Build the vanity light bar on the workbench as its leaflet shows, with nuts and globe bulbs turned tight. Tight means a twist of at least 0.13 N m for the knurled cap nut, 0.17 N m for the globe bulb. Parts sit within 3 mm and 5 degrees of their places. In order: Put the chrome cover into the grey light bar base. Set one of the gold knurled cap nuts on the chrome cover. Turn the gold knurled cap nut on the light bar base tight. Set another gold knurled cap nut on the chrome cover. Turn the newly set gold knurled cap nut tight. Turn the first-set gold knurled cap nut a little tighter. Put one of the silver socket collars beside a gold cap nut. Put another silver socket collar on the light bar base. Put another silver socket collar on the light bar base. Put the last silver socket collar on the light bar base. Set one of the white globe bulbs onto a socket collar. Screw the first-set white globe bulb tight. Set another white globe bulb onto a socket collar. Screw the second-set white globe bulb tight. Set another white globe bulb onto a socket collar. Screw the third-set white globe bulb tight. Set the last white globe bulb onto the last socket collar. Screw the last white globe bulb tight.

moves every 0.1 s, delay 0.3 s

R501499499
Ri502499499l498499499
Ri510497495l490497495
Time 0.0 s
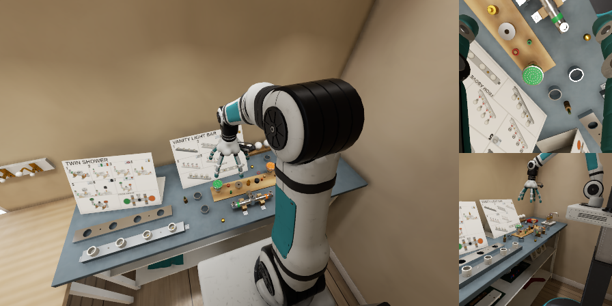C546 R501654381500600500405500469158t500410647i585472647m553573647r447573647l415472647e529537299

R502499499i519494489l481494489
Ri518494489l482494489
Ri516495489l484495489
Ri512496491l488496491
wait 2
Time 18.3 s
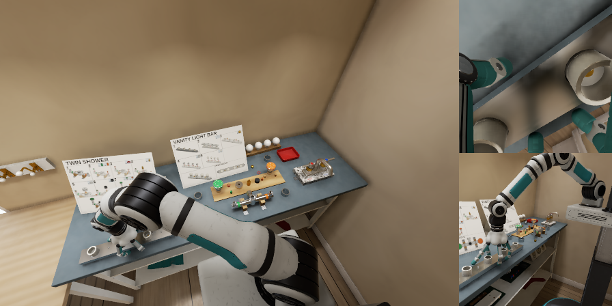C546 R392720318504600501530500405081t500452647i610464632m528540647r471540647l389465631e461586296

hold
R501499499
Rl496499496
hold
R501497499t500502500i503499497m499498500r501499500l497499498
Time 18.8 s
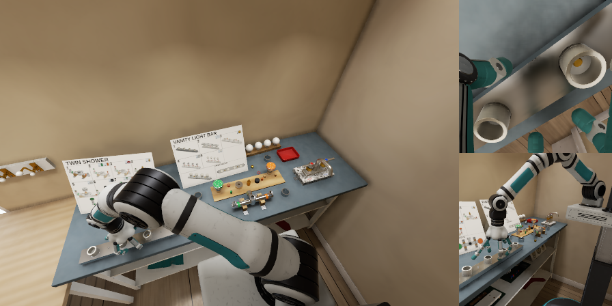C546 R393714318504600501530500405081t500452647i610464632m528540647r471540647l390464632e462582295

R502487500t500506500m497496500r503496500
R504476500t500509500m495493500r505493500
R521472504500502500500t500510500m494491500r506491500
R540476510500505500500t500511500m494491500r506491500
R554487514500509500500t500511500m494491500r507491500
R560498515500512500500t500511500m493490500r507490500
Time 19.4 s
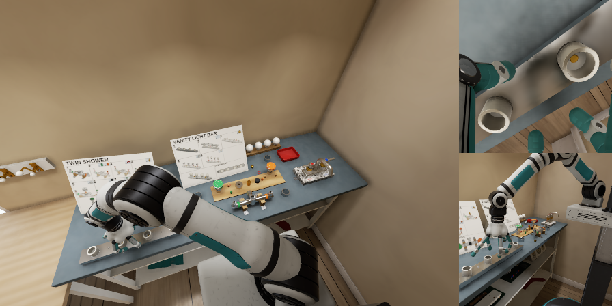C546 R393709318504600501530500405072t500457647i610464632m526536647r474536647l388463630e464578295

R562504515500514500500t500506500m496494500r507491500
R561505515500514500500t500505500m497495500r503495500
R561505515501514500500t500502499m499498499r501499499
R562505515501514500500t500507497i501500499m496495498r502496498l502501502
R562505515500514500500t500501500i502499498m499499500r501499500l499500500
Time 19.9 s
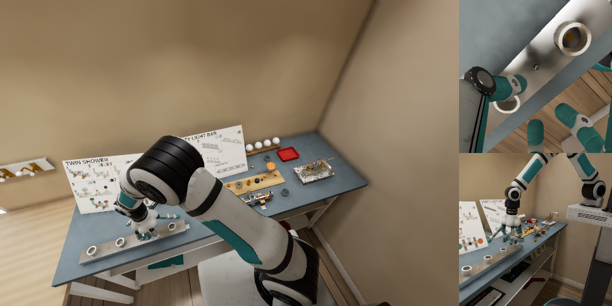C546 R420704325503600501513500401039t500473647i610464631m517523647r484523647l387463629e478562299

R562505515500514501500t500504499m498497499r502497499l501501501
R562505515501514501500t500505498i499500501m497496498r504495498l506502505
R562504515501514500500t500498501i503499497m500500501r500500501l499500500
R561504515500513500500m501502501r499502501l498499498
R561505515500513500500
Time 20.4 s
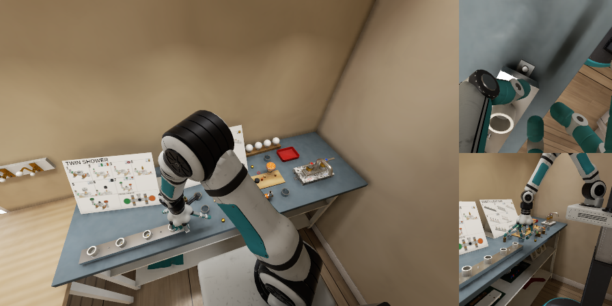C546 R453708334501600500486500401030t500478646i610464632m514519646r486519646l388464629e491554306

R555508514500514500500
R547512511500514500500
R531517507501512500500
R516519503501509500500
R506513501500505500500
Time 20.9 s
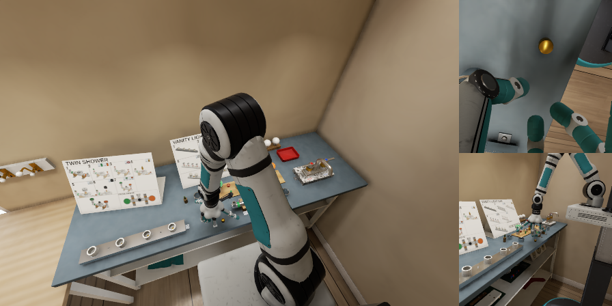C546 R485711342500600499460500408032t500476647i611464631m514519646r486519646l388464629e505552316

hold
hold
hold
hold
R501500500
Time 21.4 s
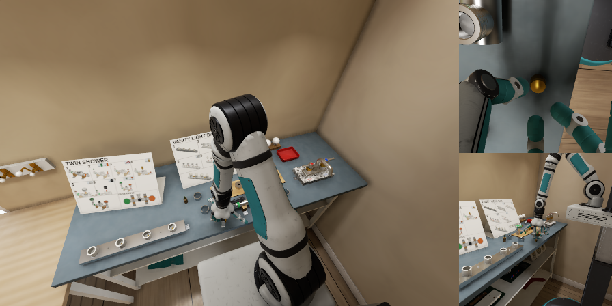C546 R494718344500600499448499415032t500476647i611464631m514520646r486519646l387463629e507556324

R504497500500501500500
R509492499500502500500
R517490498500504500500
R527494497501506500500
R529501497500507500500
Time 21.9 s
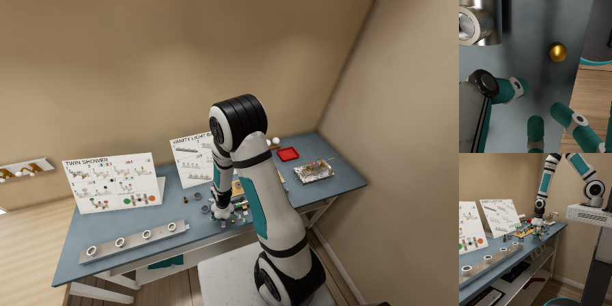C546 R494718344500600500447500415032t500476647i611464631m514520646r486519646l387463629e507556324

R521507498500507500500
R512509499500505499500
R505505499
hold
hold
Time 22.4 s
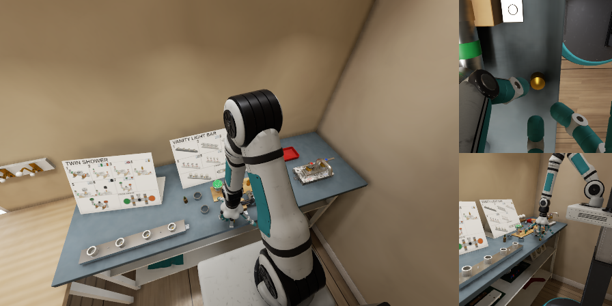C546 R505717343500600500439500421032t500476647i611464631m514520646r486519646l387463629e513555325

hold
hold
hold
R501500500
hold
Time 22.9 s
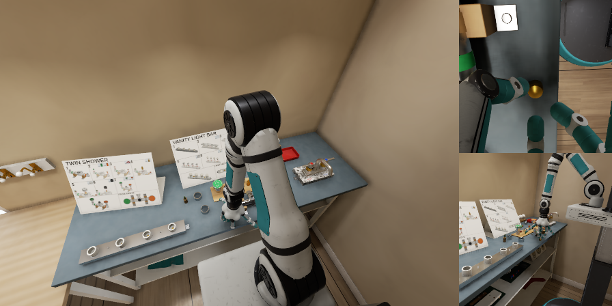C546 R506719343501600500437500422032t500476647i611464631m514520646r486519646l387463629e514556327

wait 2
R501500500
R501502500
R501504499
R501505499
R501505499
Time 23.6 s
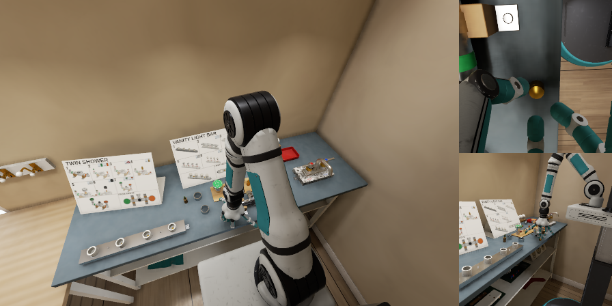C546 R506719344501600500437500422032t500476647i611464631m514520646r486519646l387463629e513556327

R501504499
R501504499
R501504500
R501504500
R501504499
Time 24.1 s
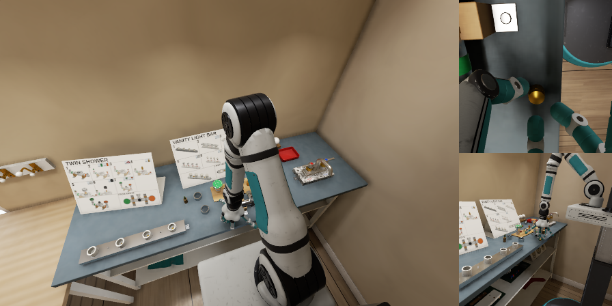C546 R506722343501600500437500422032t500476647i611464631m514520646r486519646l387463629e512558329

R501505499
R501505500
R502504500
R502504499
R501499499
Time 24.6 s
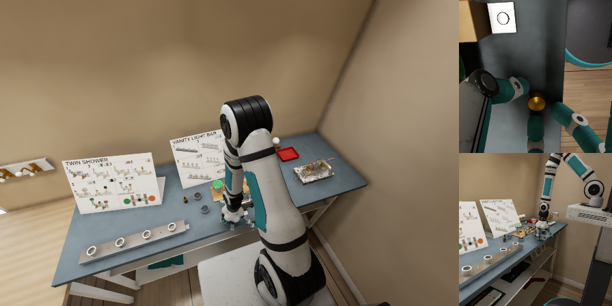C546 R506725344501600500437500422032t500476647i611464631m514520646r486519646l387463629e511561331

hold
hold
hold
hold
hold
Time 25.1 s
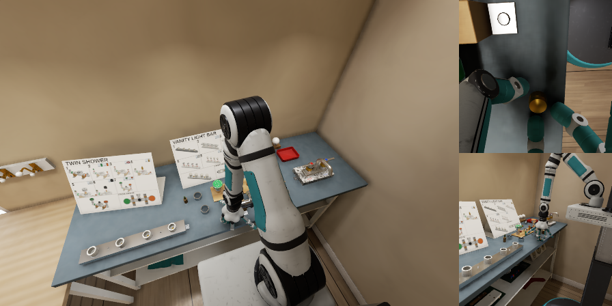C546 R506725344501600500437500422032t500476647i611464631m514520646r486520646l387463629e511561332

R502499499
R502498499
hold
R501499499
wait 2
Rt500504500m498498500r501498500
Rt500506500m496495500r503495500
Rt500506500m495492500r505492500
Rt500506500m497496500r503496500
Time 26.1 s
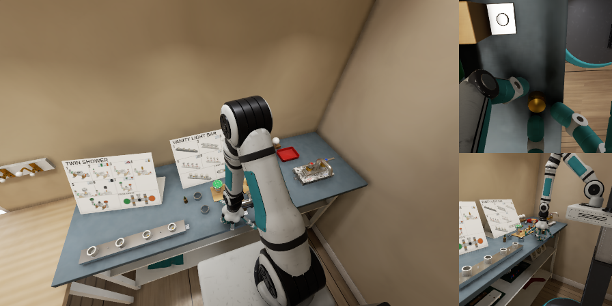C546 R506725343501600500437500422032t500476647i611464631m514520646r486520646l387463629e511561332

Rt500505500m497496500r503496500
Rt500503498i502500498m499498499r501498499
Rt500506496i499500500m497494496r503496497l503501503
Rt500509495i496502504m495492495r505494496l506502505
R501493499i494502505l506502505
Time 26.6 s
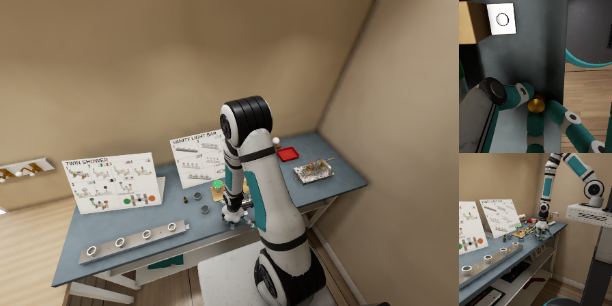C546 R506725343501600500437500422017t500484647i611464631m510514647r490513647l387463629e511561332

R501482499i495502504l506502505
R491473500500497501500i495501504l506502505
R473469501500491501500i495501503l506502504
R455473501500484500500t500509495i496501503m495492495l506502504
R443484500500477500500i497501502m494492495r504494496l506502504
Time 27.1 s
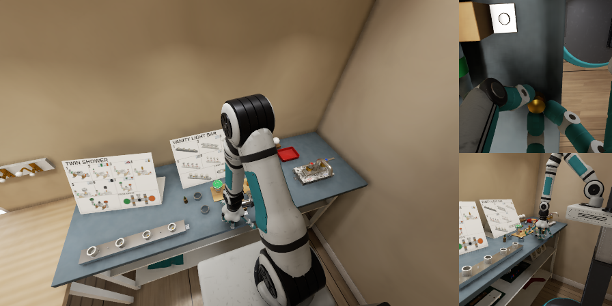C546 R506721343501600500437500422014t500485646i604466637m509513646r492512646l393465634e513558329

R438491498500474500500i497501502l507502504
R437493495499474500500i499501501l507502504
R438493493499474501500i499501501l507502504
R439494490500473501500
R439494487500473501500i501500499m495491495l504501502
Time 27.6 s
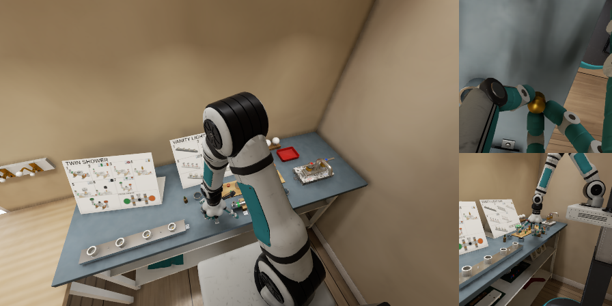C546 R482710344501600501466501406014t500485646i598468641m509513646r492512646l403468641e503552316

R439493485499473501500
R440493482499473501500
R441493480500474501500
R446499480500474501500
R455508481500473501500
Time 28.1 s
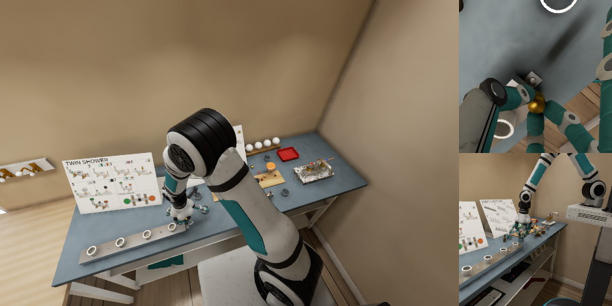C546 R447707338501600500516500401014t500485646i597469642m509513646r492512646l410470645e489556308

R469516486499476501500
R485521493499480501500
R497518498500486501500
R501508499
hold
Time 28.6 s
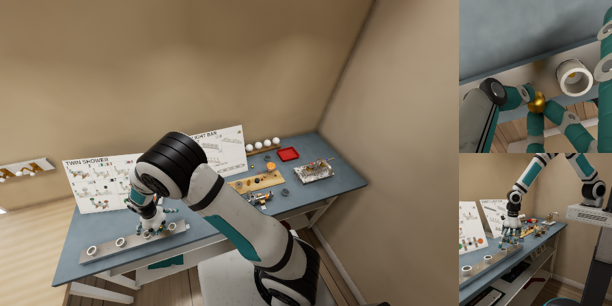C546 R421709328501600500561499421014t500485646i595469643m509513646r492512645l411471645e476565302

hold
Rr504495497
R501500500
R501501499
R501502498
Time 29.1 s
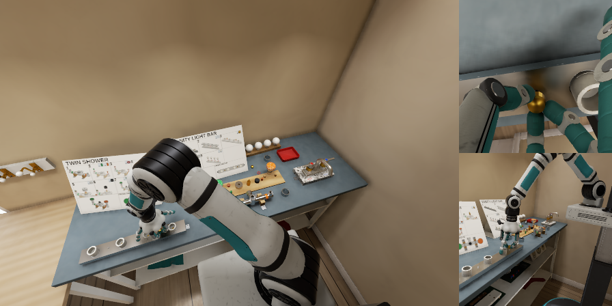C546 R419714328500600500570500429014t500485646i595469643m509513646r492512645l411471645e473569303

R501502499
R502502499
R502502500
R501502500
R501502499
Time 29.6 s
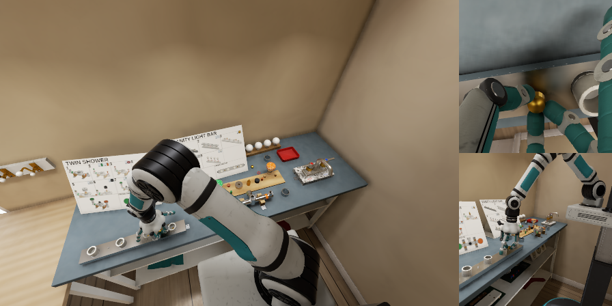C546 R419716327500600500570500429014t500485646i595469643m509513646r492512646l411471645e473569303

R501502499
R501503500
hold
R501499499
hold
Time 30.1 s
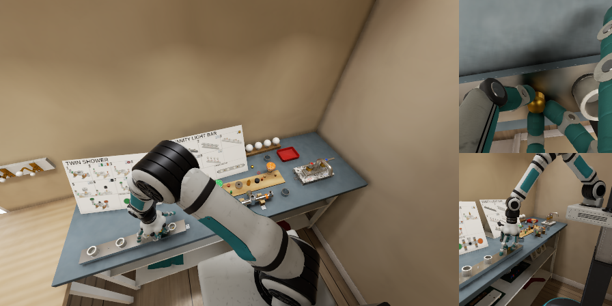C546 R419717327500600500570500429014t500486646i595469643m509513646r492512646l411471645e472570303

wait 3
Rm494490494
hold
R501499500500506500500
R502499501500514500500
R502500501500529500500
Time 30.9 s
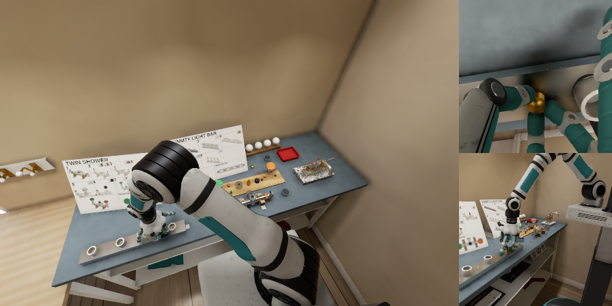C546 R419717327500600500570500429014t500486646i595469643m509513646r492513646l411471645e472570303

R501500500500543500500
R501500500500550500500
R501500500500551500500
R501500500500537500500
R501500500500516500500
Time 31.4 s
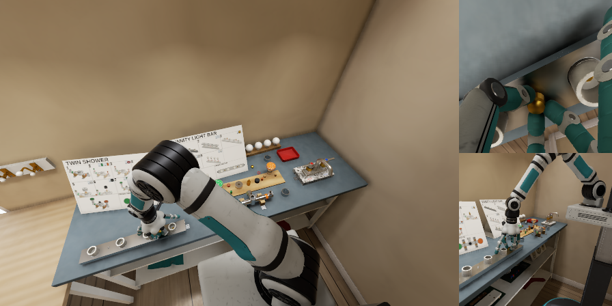C546 R419717328500600500536500407014t500486646i595469643m510513646r492513646l411471645e472570303

hold
hold
Rt500505497i503499498m495494496r502495497
R501499499500499500500t500501499i501500500m499499499r501499499
R501496499500496500500t500499500m501500500r500501500
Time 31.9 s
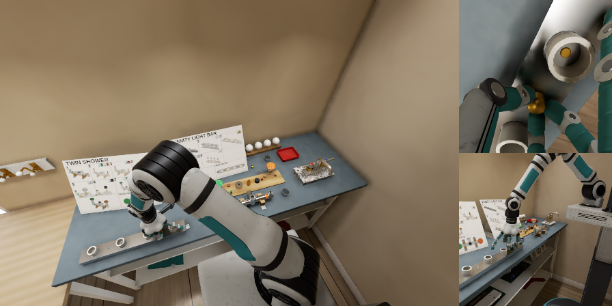C546 R419717328500600500484500401014t500486646i595469643m510513646r492513646l411471645e472571303

R502493500500490501500r499501500
R502494500500476501500t500499500m500501500
R501497499500462500500i499500501m500501500r499501500
R501499499500456500500t500498500i503499498l496499498
R501499499500456500500i509497494r499501501l487496493
R502499500501456500500t500498501i513495490m500501500l484495490
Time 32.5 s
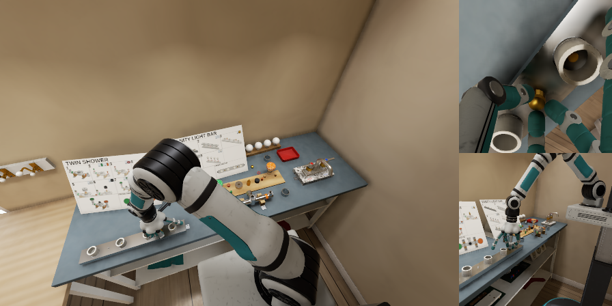C546 R419715328500600500510500401017t500484646i596470643m511514647r491514646l411471645e473569303

R502499499500459500500i511496491r499500501l486496490
R501499499500474500500i506498495r499500500l489497491
Ri504499497l492497494
Ri505498496l495498496
Ri504498497l497499498
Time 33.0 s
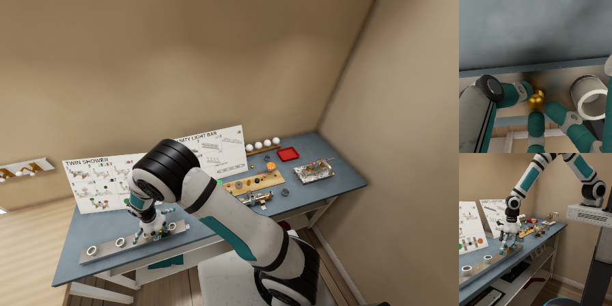C546 R419715328501600500578499437021t500481647i605466636m511515647r490515647l395466635e473569303

Rt500502500i506498494m499498500r501498500
Rt500506500m497496500r503496500
R502500499500505501500m497496500r503495500
R502501499500523501500r502497500
R501500500500542500500t500503498i503499497m498498498r502497498
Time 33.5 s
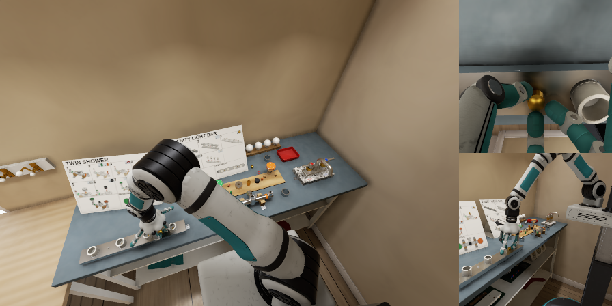C546 R419715328500600500580500440019t500482647i609465633m510514647r490515647l387463629e473569303

R501500500500551500500t500507495i501500499m495495496r504494496l503501502
R501500499500553500500t500509493i497501502m494493494r504492494l506502505
R501500499500553500500i495501504l508502506
R501500500500553500500t500508495i496501503m494494495l505502504
R500499500500553500500i498501502l502501502
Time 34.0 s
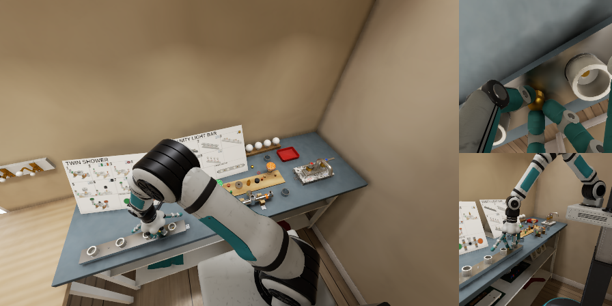C546 R420716328500600500529500404013t500487646i607465634m509512647r492513647l391465633e473569303

R500499500500553500500i499501501m493495496
R501499500500552500500l500500499
R501499500501552500500
R500499500501553500500i499500501l502501501
R500499500500553500500l506502504
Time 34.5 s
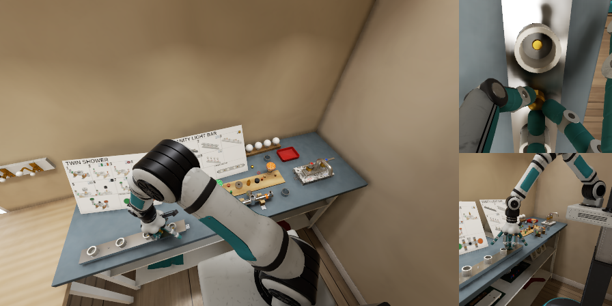C546 R419716328500600500435500424012t500487645i601468640m510511646r492512646l400468640e473570303

R500499500500553501500
R500499500500553501500
R500499500500552500500
R500499500500552500500
R501499500500553500500
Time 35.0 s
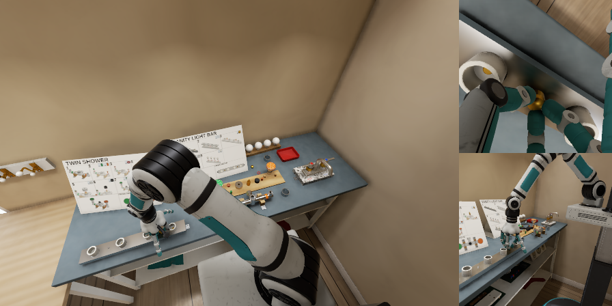C546 R419716328500600500401500514012t500487645i599468640m509511646r492512645l406470643e473570303

R501499500501553500500
R501500500501552500500
R501500500500552501500
R501499501500553501500
R501499500500553500500
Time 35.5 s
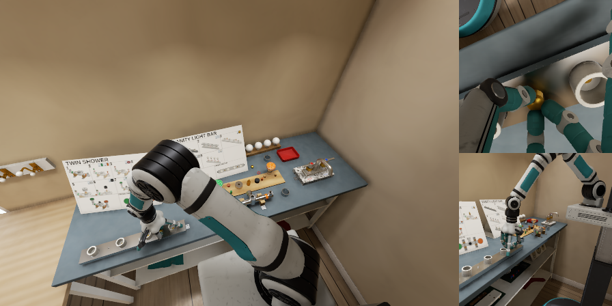C546 R419716327501600500457500591012t500487645i600468640m509511646r492512646l407470644e473570303

R501500500500553500500
R501500500500553500500
R501499500500552500500
R501500500501552500500
R501500499501553500500
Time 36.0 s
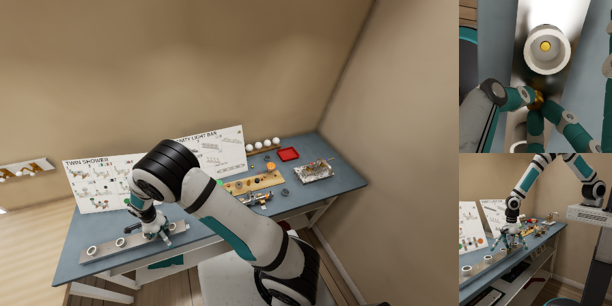C546 R419716328500600499553500585011t500487645i600468640m508511645r491512646l407470644e473570303

R501500499500553500500
R501500499500552500500
R501500499500539500500
R501500499500518500500
hold
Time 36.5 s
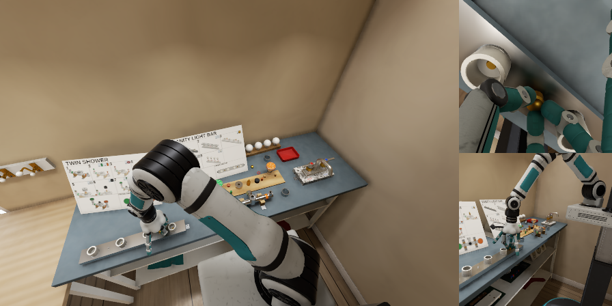C546 R419716328500600500600500502012t500487645i600468640m508511646r491512646l407470644e473570303

hold
R501498499501498500500t500505497m496496497r503494497
R501497499500494500500t500501499m499499499r501498499
R501497499500477501500t500499500m500501500r500501500
R501498500500458501500m501501500
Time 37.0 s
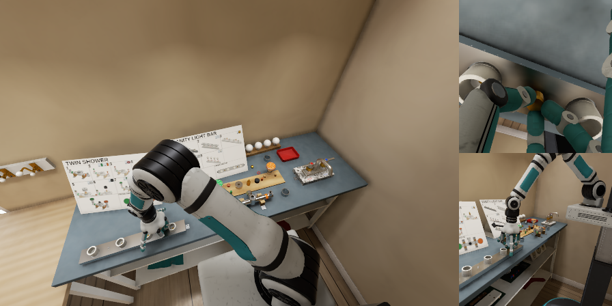C546 R419716328500600500597499476012t500487645i600468640m508511646r491512646l407470644e473570303

R501499499500449500500r500501500
R501500499500447500500t500499500
R501499499500447500500
R502499500500447500500
R502499500500447500500
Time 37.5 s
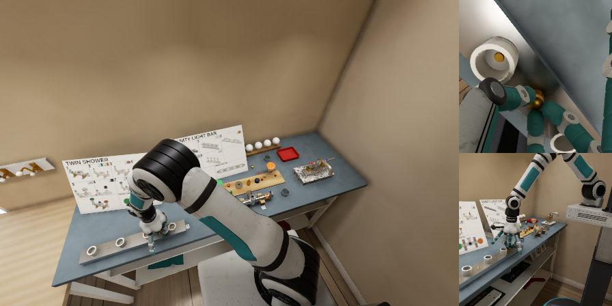C546 R419715328500600500592500539014t500486645i600468640m509512646r491513646l407470644e473569303

R502499500500448500500i501500499l499500499
R501499499500448500500
R501499499500448500500
R501499499500447500500
R501499500500447500500
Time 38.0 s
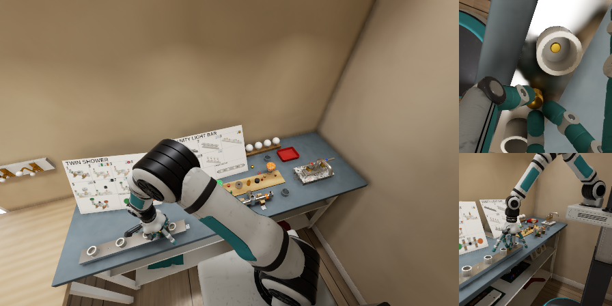C546 R420715328500600500518500598015t500485645i599468640m509512646r491513646l407470644e473569303

R501499500500448500500
R502499500500448500500t500500501
R502499499500447500500
R501499499500447500500
R501499499500448500500
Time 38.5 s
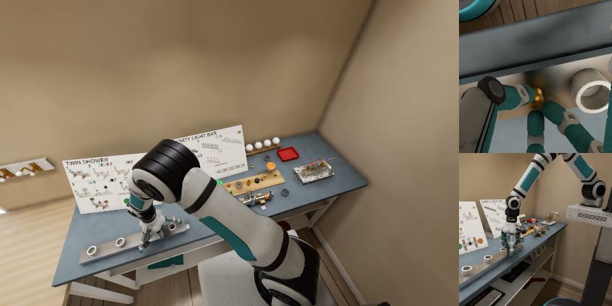C546 R419715328500600500427500568015t500485645i600468639m509512646r491513646l406470643e473569303

R501499500500448500500t500501499
R501499500500447500500
R501499499500447500500
R501499499500448500500
R501499499500448500500
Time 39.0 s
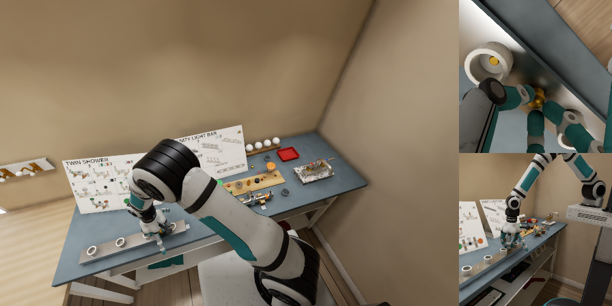C546 R419715328500600500403500476015t500485646i600468639m509512646r491513646l406470643e473569303

R502499499500447500500
R502499499500447500500
R501499500500448500500
R501499500500448500500
R501499499500447501500
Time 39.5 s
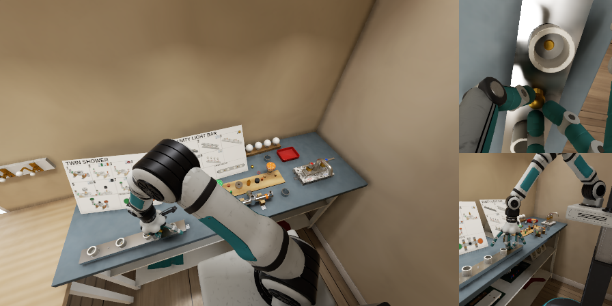C546 R420715328500600500468500405014t500486645i600468639m509513646r491513646l406470643e473569303

R501499499500447501500
R502499500500448500500
R502499500500462500500
R501499499500483500500
hold
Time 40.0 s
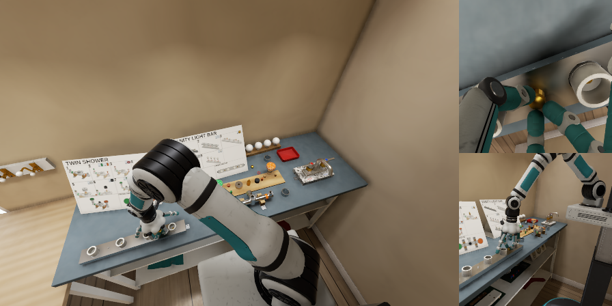C546 R419715328500600500562500421015t500486645i600468639m509513646r491513646l406470643e473569303

hold
Rt500497502i503499498m501501501r499501501l495498497
R501500500t500501502i512496490m499498501r501498501l481493486
R501501500500505501500t500503501i512496490m498497500r502497500
R501501500500523501500t500501500m500499500r501499500l488496490
R501500500500542500500t500503497i502499498m498497497r502497497l497499497
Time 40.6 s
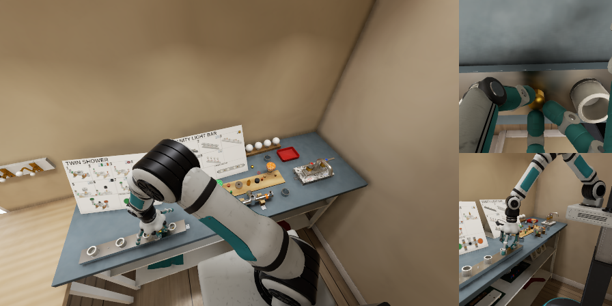C546 R419716328500600500579500439015t500485645i601468639m509513646r491513646l405470642e473569303

R501500499500551500500t500507495i495501504m495495495r504493495l503501502
R501500499501553500500t500510494i494502505m493494495r505491494l506502505
R501499499501553500500t500509495i494502505l506502505
R501499499500553500500i494502505m493495496r504492496l506502505
R501499500500552500500i494502505l506502505
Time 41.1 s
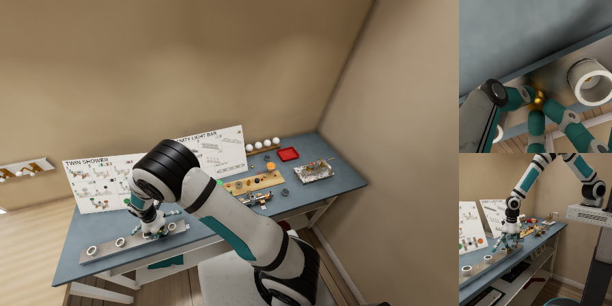C546 R419716328500600500537500407013t500487646i611464631m510511646r492513646l389464631e473570303

R500499500500552500500i494502504m492495496l506502504
R500499499500553500500i494502504l506502504
R500499500500553500500i494502504l506502504
R500499500501553500500i493502504m492496496l507502504
R500499500501553500500
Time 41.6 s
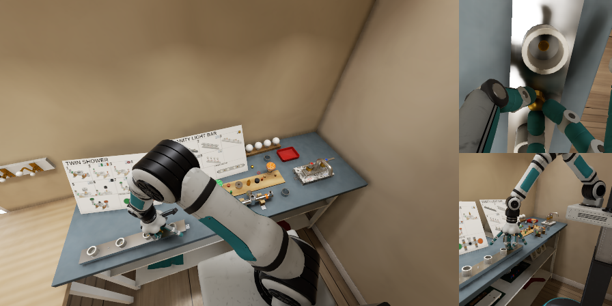C546 R420716328501600500443500418012t500487645i601467639m510511646r492512646l398467638e473570303

R500500500500552501500l505502503
R500500500500552501500i497501501l504502502
R500499501500553500500
R500499501500553500500i497501501
R501500500501553500500
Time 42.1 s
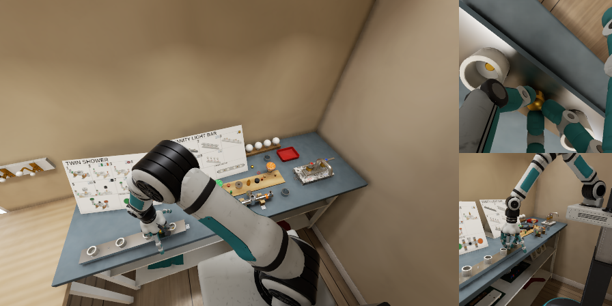C546 R419716328501600500400501504012t500487646i593470644m509511646r492512646l407470643e472570303

R501500500501553500500
R501500501500552501500
R501500501500552501500
R501499500500553500500
R501500500500553500500
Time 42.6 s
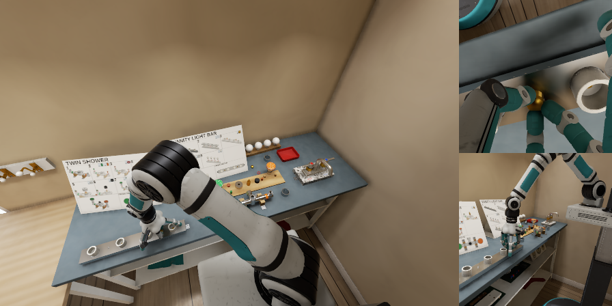C546 R419716328501600500449501586012t500487646i589471645m508511646r491512646l410471645e472570303

R501500500500553500500
R502500500501553500500
R502500500501552500500
R501500500500552500500m495496497r507494495l501500500
R501500500500553500500
